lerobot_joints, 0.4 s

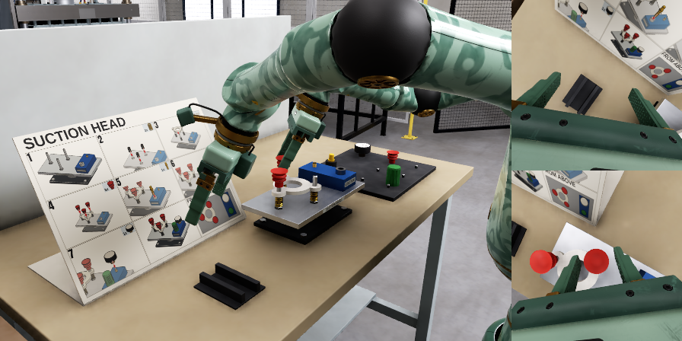R joints 74 -5 -63 72 76 -103 -118, 568 109 143, 35 25 -90, 57 -82 0, 54. L joints -51 121 43 102 -118 66 45, 551 393 153, 37 12 -92, 31 -95 0, 110. Torso joints 312. Base. Camera 75 951 482, 52 -78 -35, -83 -56 0
{"right_j1.pos": 74.3, "right_j2.pos": -5.1, "right_j3.pos": -62.6, "right_j4.pos": 72.1, "right_j5.pos": 76.2, "right_j6.pos": -103.2, "right_j7.pos": -118.3, "right_grip.pos": 49, "left_j1.pos": -50.7, "left_j2.pos": 121.1, "left_j3.pos": 43.4, "left_j4.pos": 102.3, "left_j5.pos": -117.8, "left_j6.pos": 65.5, "left_j7.pos": 45.1, "left_grip.pos": 100, "t1.pos": 311.7, "forward.pos": 0.0, "left.pos": 0.0, "turn_left.pos": 0.0}

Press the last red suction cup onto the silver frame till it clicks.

{"right_j1.pos": 75.8, "right_j2.pos": -4.1, "right_j3.pos": -61.7, "right_j4.pos": 74.4, "right_j5.pos": 79.3, "right_j6.pos": -106.8, "right_j7.pos": -115.7, "right_grip.pos": 49, "left_j1.pos": -50.7, "left_j2.pos": 121.2, "left_j3.pos": 43.4, "left_j4.pos": 102.3, "left_j5.pos": -117.8, "left_j6.pos": 65.5, "left_j7.pos": 45.1, "left_grip.pos": 100, "t1.pos": 311.7, "forward.pos": 0.0, "left.pos": 0.1, "turn_left.pos": 0.0}
